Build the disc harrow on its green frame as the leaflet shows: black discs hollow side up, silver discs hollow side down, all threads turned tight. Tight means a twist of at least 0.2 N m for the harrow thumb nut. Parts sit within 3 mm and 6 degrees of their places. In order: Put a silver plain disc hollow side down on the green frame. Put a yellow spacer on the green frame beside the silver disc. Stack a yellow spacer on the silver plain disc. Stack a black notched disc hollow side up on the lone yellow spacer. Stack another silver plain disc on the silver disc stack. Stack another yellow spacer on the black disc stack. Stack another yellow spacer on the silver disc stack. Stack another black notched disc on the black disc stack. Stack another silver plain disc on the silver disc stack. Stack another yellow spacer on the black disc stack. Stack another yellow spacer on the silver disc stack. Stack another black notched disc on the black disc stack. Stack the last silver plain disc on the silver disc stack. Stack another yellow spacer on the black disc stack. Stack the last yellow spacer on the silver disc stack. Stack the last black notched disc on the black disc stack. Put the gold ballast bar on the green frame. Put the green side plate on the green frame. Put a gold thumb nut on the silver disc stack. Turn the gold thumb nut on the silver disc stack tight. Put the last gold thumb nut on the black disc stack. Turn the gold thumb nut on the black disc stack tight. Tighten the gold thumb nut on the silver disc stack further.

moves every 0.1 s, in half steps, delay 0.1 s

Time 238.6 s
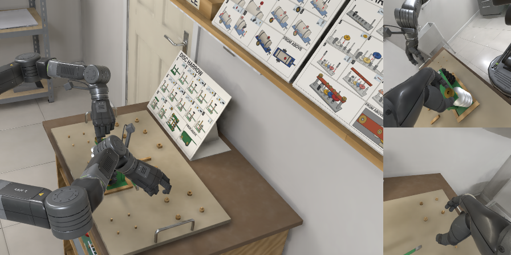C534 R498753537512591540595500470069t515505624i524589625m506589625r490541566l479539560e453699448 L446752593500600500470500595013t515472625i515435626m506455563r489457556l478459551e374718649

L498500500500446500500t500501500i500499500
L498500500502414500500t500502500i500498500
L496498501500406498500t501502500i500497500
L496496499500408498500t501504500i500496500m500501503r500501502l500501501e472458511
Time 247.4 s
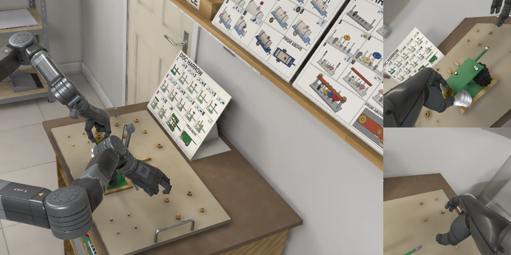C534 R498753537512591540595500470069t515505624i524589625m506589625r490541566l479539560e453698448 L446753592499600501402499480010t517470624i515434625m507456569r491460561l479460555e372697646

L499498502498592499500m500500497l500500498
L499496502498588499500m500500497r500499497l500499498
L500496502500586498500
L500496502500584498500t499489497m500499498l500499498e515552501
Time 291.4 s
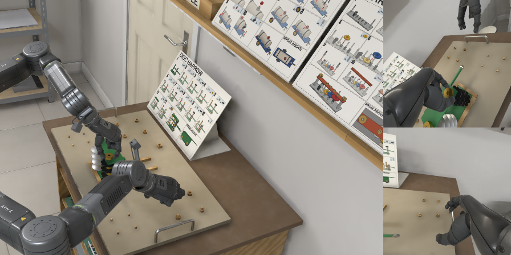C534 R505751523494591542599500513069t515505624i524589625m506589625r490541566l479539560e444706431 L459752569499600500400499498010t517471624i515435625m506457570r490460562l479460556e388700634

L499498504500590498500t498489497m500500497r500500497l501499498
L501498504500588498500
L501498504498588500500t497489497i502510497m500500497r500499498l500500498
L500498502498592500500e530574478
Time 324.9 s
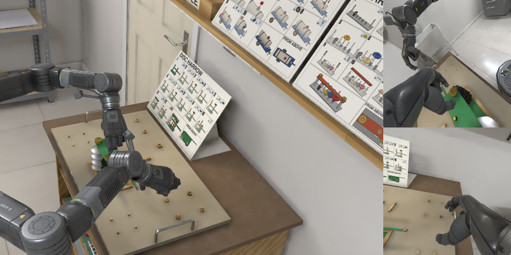C534 R501744526492592539598499522069t515505624i524589625m506589625r490541566l479539560e444703431 L459747571500600499470501595022t516479624i515428625m506457574r490460566l479461559e391719635

R447484552489466490500t500512500i500488500m500488500 L481480581491468504500
R452488547490466492500t500511500i500488500m500488500 L480486579491466504500
R455490544490466492500t500509500i500495500m500495500e513482528 L481488575490466502500
R455490544491466490500t500503500i500496500m500496500e511478528 L482490568490466502500
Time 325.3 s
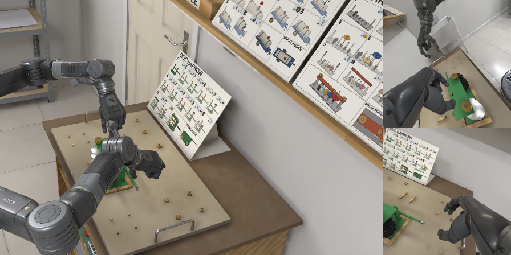C534 R489741538490595528587495548044t515516625i524576626m506576625r490541566l479539560e447700436 L455743589498600492446506584022t516479624i515427626m506457574r490460566l479461559e380719645

R455490544491466490500t500503500 L481490566491466504500
R457494544490466492500i500497500l500500499 L483492566491466504500
R459496543490466492500t500508498i499495499m500495499r500500498l500501498 L485494563493466504500
R457496544491466490500t500501500i500499500m500499500r500499500l500501500 L485494563493466504500
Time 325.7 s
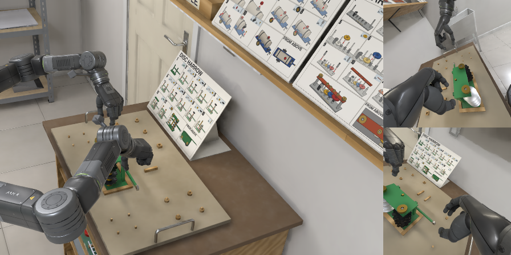C534 R481740546490598519574494567038t515520625i524573625m506573625r490541566l479539560e450696443 L452741602498599485428509569022t516479624i515427626m506457574r490460566l479461559e368720652

R455496544491466490500i500501500m500501500r500500501 L484494562491466504500e452494522
R453498544490466492500 L484494560491466504500
R453500544490466492500e512480549 L483494558491466504500
R452502547492468492500 L483494558490466502500
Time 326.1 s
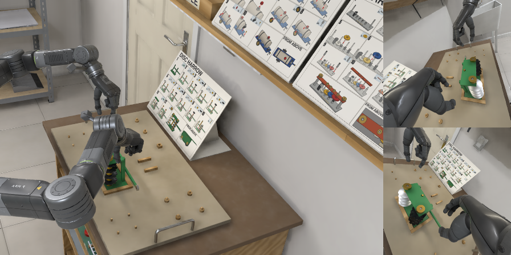C534 R471740557494599508551496586037t515521624i524572625m506573625r490540566l478540560e453694452 L449740617500597477411510545022t516479624i515427626m506457574r490460566l479461559e358720657

R452504547492470492500 L484496560493466504500
R457510542492474494500 L484498560493466504500
R462512536495478495500 L486498559491466504500
R470518528497486497500 L484498560491466504500
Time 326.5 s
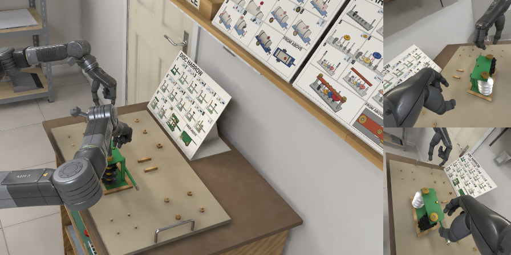C534 R462742566498600501531499595037t515521625i524573625m506573625r490540566l478540560e456691463 L446740630504596471402510519022t516479624i515427626m506457574r490460566l479461559e348720660

R480522517500492498500 L484496560490466502500
R489520507500496498500 L482498560492464502500
R496514501 L483498564493464504500
R500508498 L483500564491466504500
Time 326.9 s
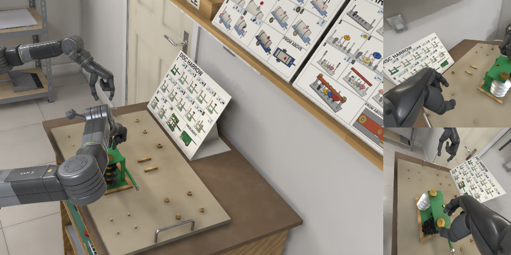C534 R458747570500600500526500597037t515521625i524573625m506573625r490540566l478540560e457691468 L443740644510594466401508492022t516479624i515427626m506457574r490460566l479461559e340720661

L483500566491468504500e474492502
L482502568493468504500
L481502566495470503500
L482506562495474503500
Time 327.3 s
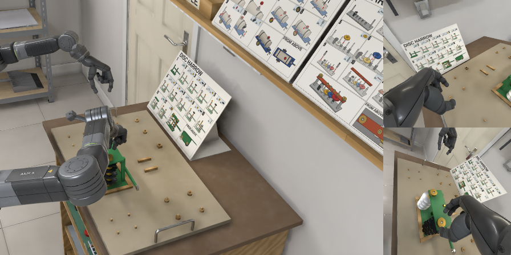C534 R458748570500600500526500597037t515521625i524573625m506573625r490540566l478540560e458692468 L440741659516592463405504468022t516479624i515427626m506457574r490460566l479461559e334719662

L487508555495480503500
L488510544496486501500
L490512533498490500500
L494512518
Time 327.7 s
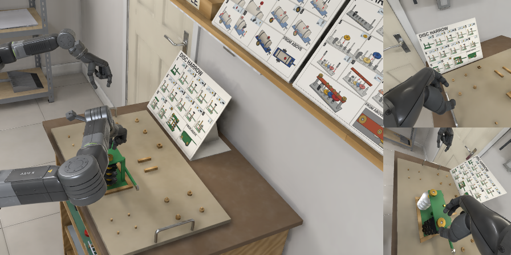C534 R458748570500600500526500597037t515521625i524573625m506573625r490540566l478540560e458692468 L437743670520590462411500455022t516479624i515427626m506457574r490460566l479461559e332720662

L498510509
L499504502
hold
hold
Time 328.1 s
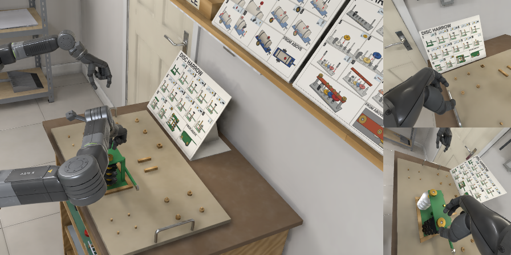C534 R458748570500600500526500597037t515521625i524573625m506573625r490540566l478540560e458692468 L437745673520590462411500454022t516479624i515427626m506457574r490460566l479461559e331721662

hold
L499498496
R499500494 L501496494
L500496492
L501496494
hold
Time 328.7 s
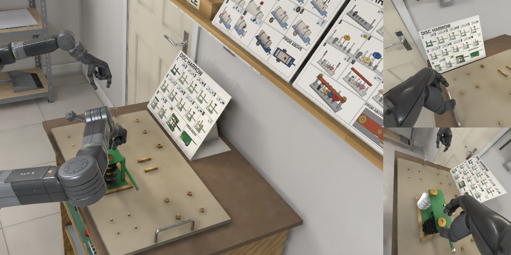C534 R458748570500600500526500597037t515521625i524573625m506573625r490540566l478540560e458692468 L437745672520590462411500454022t516479624i515427626m506457574r490460566l479461559e331721662

hold
R500506498
R499514496
R499516494e500500500
R499516496
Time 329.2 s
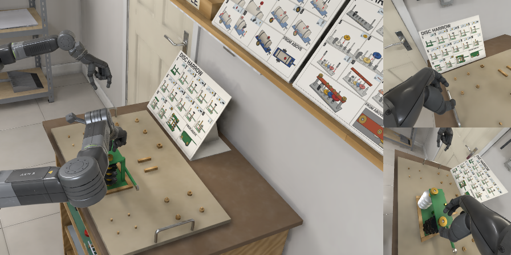C534 R458750570500600500526500597037t515521625i524573625m506573625r490540566l478540560e458693468 L437745672520590462411500454022t516479624i515427626m506457574r490460566l479461559e331721662

R497516497
R497516497
R499508496
hold
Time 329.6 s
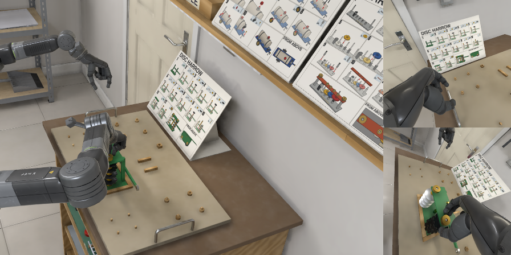C534 R458754569500600500526500597037t515521625i524573625m506573625r490540566l478540560e458694468 L437745672520590462411500454022t516479624i515427626m506457574r490460566l479461559e331720662

hold
R500498498
Rt500503500i500497500m500498500
Rt500509500i500492500m500492500
R501498498500502500500t500511500i500489500m500489500
Rt500505499i500498500m500498500r500500499
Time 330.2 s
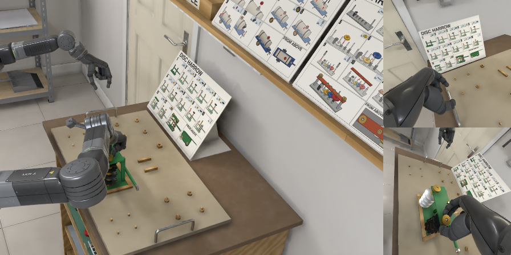C534 R458754569500600500526500597027t515526625i524567625m506568625r490540566l478540560e458694468 L437745672520590462411500454022t516479624i515427626m506457574r490460566l479461559e331720662

Rt500499500i500499500m500501500
R499498496500502500500t500508498i499496499m500496499l501500499
Rt501516496i499491498m500492498r500500497l501500497
R499498496500504500500t501512497i499493498m500494498
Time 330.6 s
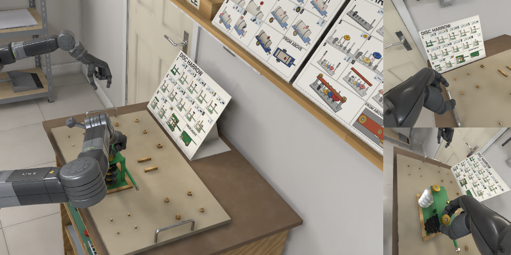C534 R458754569500600500527500596021t515529624i524565626m506566625r490540565l479540559e458694468 L437745672520590462411500454022t516479624i515427626m506457574r490460566l479461559e331720662

R500498498500508500500t501513496i499493498m500494498r500500497
R500498498500524500500t501514496i499492498r500500497l500500498
R499498496500540500500m499493498l500500498
R499498496500550500500m499493497r500500497l500500498
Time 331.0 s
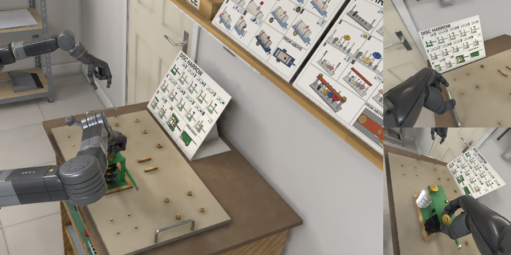C534 R458754569499600500540501592020t515530624i524564625m507565625r490540561l479540556e458692469 L437745672520590462411500454022t516479624i515427626m506457574r490460566l479461559e331720662

R500498498500552500500t502515495r500500497l501501498
R500498498500552498500t503515495i498492497l500501498
R501498496500552498500t503516495i498492497r500501498l500501498
R501498496500552500500m500493497l500500498e492478543
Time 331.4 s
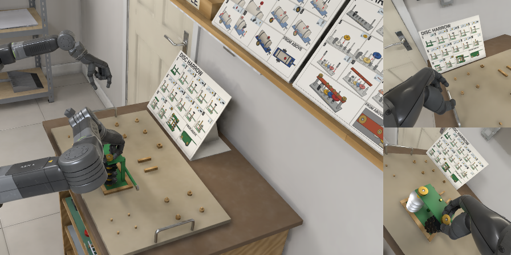C534 R458754569500600500571500570019t514530624i524564625m506565625r491540558l479541553e457688475 L437745672520590462411500454022t516479624i515427626m506457574r490460566l479461559e331720662

R500496498500550500500i498491497r499501498l500501498
R500496498500550500500r499501499
R499496496500548500500
R499496496500538500500t502517494r500502499
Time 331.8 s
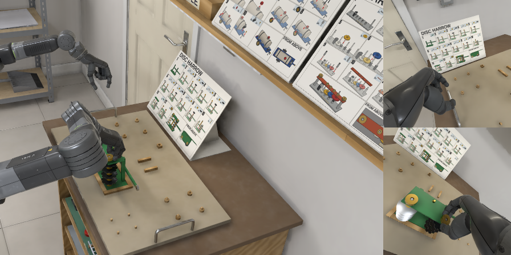C534 R458754570499600500590500543019t515530624i524564625m506564625r490541556l478542551e455684484 L437745672520590462411500454022t516479624i515427626m506457574r490460566l479461559e331721662

R499496496500524498500
R499496496500518498500
R501496496500516500500t503519494i498489497m500491497
R501496496500516500500
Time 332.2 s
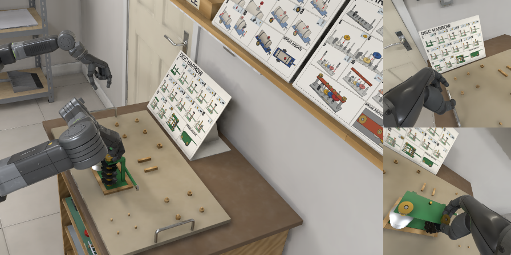C534 R458754570500600500598500521019t515530624i524564625m506565625r490543556l478542551e454683490 L437745672520590462411500454022t516479624i515427626m506457574r490460566l479461559e331720662

R499496496500518500500
R499498496500518500500
R499498496500516500500
R499496496500516500500
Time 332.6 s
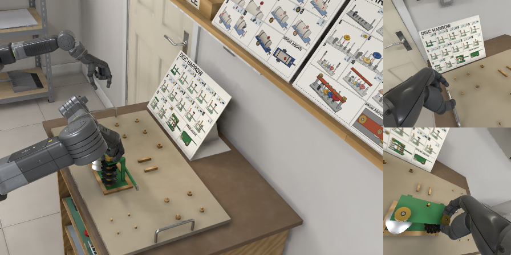C534 R458754570500600500600500508019t515530624i524564625m506564625r490543556l478542551e454683493 L437745672520590462411500454022t516479624i515427626m506457574r490460566l479461559e331720662

R499496496500516500500
R499498496498516500500
R499498496498520500500e493494520
R499496496500532502500
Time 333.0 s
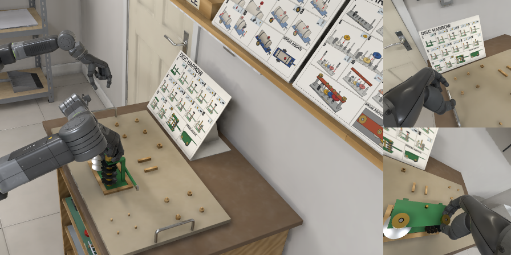C534 R458754570500600500600500496019t515530624i524564625m506564625r490543556l478542551e453682497 L437745672520590462411500454022t516479624i515427626m506457574r490460566l479461559e331720662

R499496496500544500500
R499498496500550500500
R499498494500550500500
R499496494500552500500
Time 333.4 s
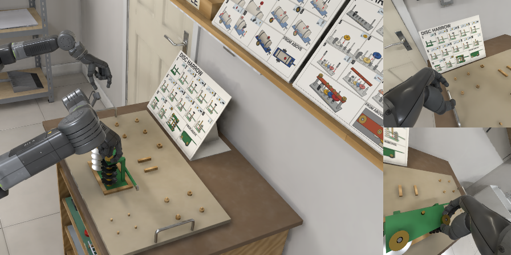C534 R458754570500600500593500464019t514530624i524563625m506564625r490543556l478542551e451682504 L437745672520590462411500454022t516479624i515427626m506457574r490460566l479461559e331721662

R499496496500548500500
R499498496500530500500
Rt505520494
hold
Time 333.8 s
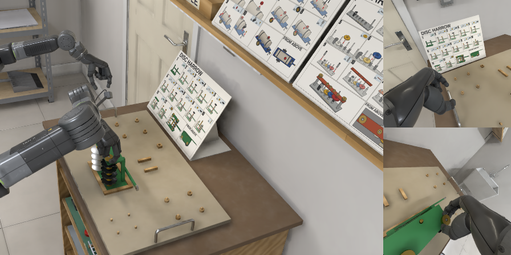C534 R459754570500600500580500440019t513530624i524563625m506564625r490543556l478542551e449684510 L437745672520590462411500454022t516479624i515427626m506457574r490460566l479461559e331721662

hold
R499498496500500500500t507520493i498491497
hold
hold
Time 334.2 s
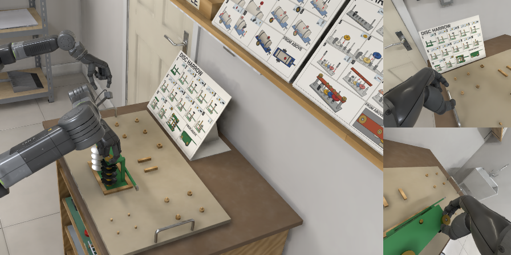C534 R458754570500600500580500439019t514530624i524563625m507564625r490543556l478542551e449684510 L437745672520590462411500454022t516479624i515427626m506457574r490460566l479461559e331721662

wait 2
Rt503510497i499495498m500496498
Rt500500501i500499500m500499500
Rt500499500i500501500m500501500
Rt500499500i500502500m500502500
Rt501499499i500503500m500503500
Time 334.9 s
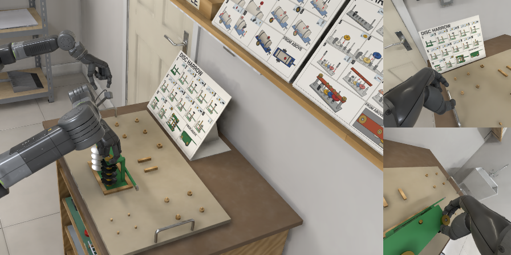C534 R459754569500600500580500439022t513528625i524564625m507565625r490543556l478542551e449684510 L437745672520590462411500454022t516479624i515427626m506457574r490460566l479461559e331721662

Rt501498500i500503500m500503500
Rt501496500i500505500m500504500r500498504l500499503
Rr500499503
Rr500498507l501498506
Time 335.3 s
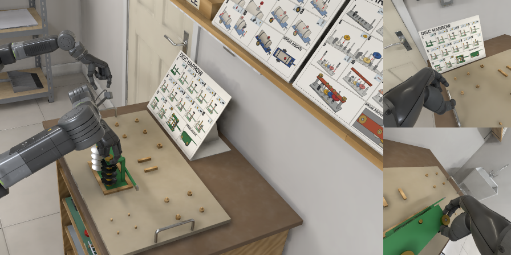C534 R459754569500600500580500440030t514524624i524569625m507569625r490542558l478541552e449684510 L437745672520590462411500454022t516479624i515427626m506457574r490460566l479461559e331721662

Rr500500504l500499503
R497498497500498500500r500500504l500500503
R497496495500496500500r500500502l500500502
R497496495500474500500r500500502
